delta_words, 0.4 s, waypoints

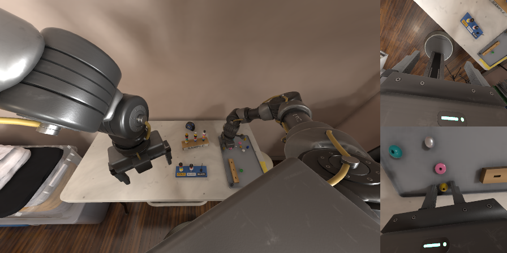R 240 759 501, 0 100 0, 18 0 -98, 33. L -117 350 160, 0 100 0, 88 0 47, 110. Base. Camera 780, 0 73 68, 100 0 0

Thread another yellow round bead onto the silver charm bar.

R down 2 near 1 tipaway 0 close 33 L right 0 B500500500
